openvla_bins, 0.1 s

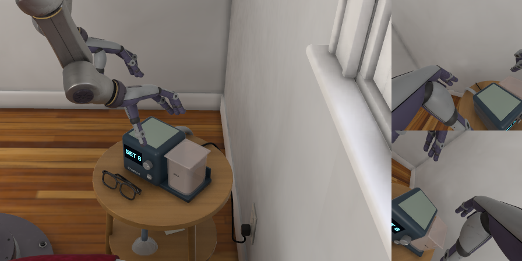R -94 -14 1330, 44 76 48, 60 -65 48, 106, tips 16 -10 136, 28 112 138, 5 113 138, -17 113 134. L -210 -135 1471, 29 88 37, -75 45 -49, 106, tips 17 12 136, 28 -115 137, 5 -116 138, -18 -116 134. Camera 1025, 4 -79 -61

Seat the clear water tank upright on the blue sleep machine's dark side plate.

done
